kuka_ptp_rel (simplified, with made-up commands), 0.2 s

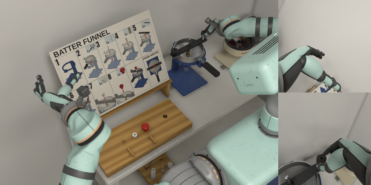R joints 60 73 -65 100 54 -70 148, 596 -351 237, 49 31 -81, 54 -84 0, 12, tips 12 22 104, 13 56 105, 5 38 53. L joints 3 76 38 140 72 -79 165, 413 349 552, 82 -57 -5, -56 -82 14, 81, tips 13 10 103, 18 -89 104, 3 -89 105. Torso joints 328. Base. Camera -239 542 1230, 55 -37 -75, -57 -82 -1

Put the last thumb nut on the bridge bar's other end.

R: PTP_REL {A1 -0.44, A2 -0.29, A3 0.05, A4 -0.01, A5 -1.11, A6 0.25, A7 0.59}
R: GRIP(0.0)
L: PTP_REL {A1 0.03, A2 0.03, A3 -0.07, A4 -0.02, A5 -0.03, A6 0.01, A7 0.03}
